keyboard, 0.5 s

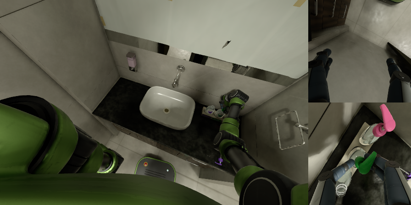R 570 813 434, 26 96 -14, 26 -21 -94, 23, tips 0 -21 145, 12 19 146, -12 20 146. L -551 833 171, -17 98 11, -5 10 -99, 126, tips 0 75 145, 12 -74 147, -12 -74 146. Base. Camera 955, 0 85 52, 100 0 0

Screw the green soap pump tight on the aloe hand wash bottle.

R> d1 w1 e16 z2 thumb 0 -7 1 index 0 4 1 middle 0 7 2
